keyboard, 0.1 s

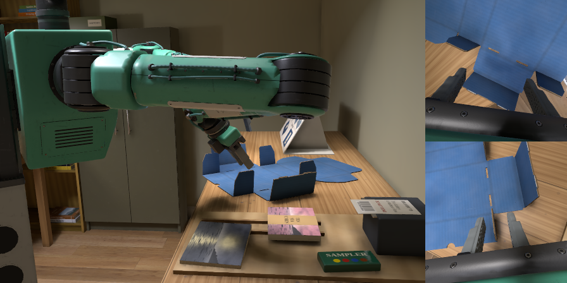R 78 292 1059, 54 80 25, 42 0 -91, 35. L 74 266 1326, 24 97 11, -79 26 -56, 92. Base. Camera 392, -1 21 98, 100 3 0

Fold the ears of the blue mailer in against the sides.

L> s2 i1 e3
